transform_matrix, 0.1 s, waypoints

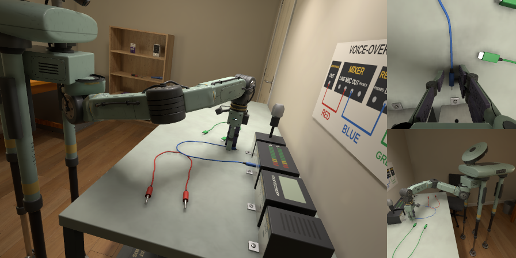R 778 44 20, 0 0 -100, 38 93 0, 32. Base. Camera 533 -769 381, 10 93 -36, 99 -5 14
matrix: -0.926 0.377 -0.002 0.778 0.377 0.926 -0.003 0.044 0.001 -0.004 -1.000 0.020; gripper: 0.032
base: 0.000 0.000 0.000

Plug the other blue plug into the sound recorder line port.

matrix: -0.926 0.377 -0.002 0.778 0.377 0.926 -0.003 0.044 0.001 -0.004 -1.000 0.021; gripper: 0.000
base: -0.001 0.000 0.000
